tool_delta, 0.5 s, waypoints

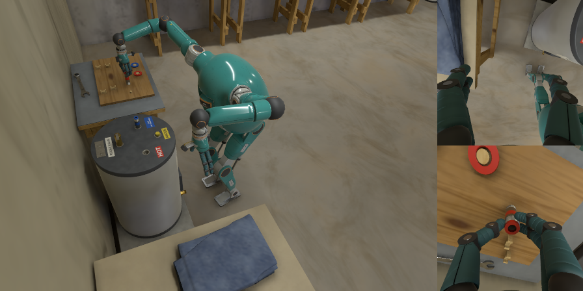R -565 1121 1688, 0 100 0, 72 0 -70, 16, tips 0 -16 145, 12 15 146, -12 19 147. L -46 971 830, 0 100 0, -52 0 85, 126, tips 0 75 145, 12 -74 147, -12 -74 147. Base. Camera 2001, 2 73 69, 100 -3 0

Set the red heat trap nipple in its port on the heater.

R496509437500500500485t500520491i500487495m500481493 L500500500 B500500500
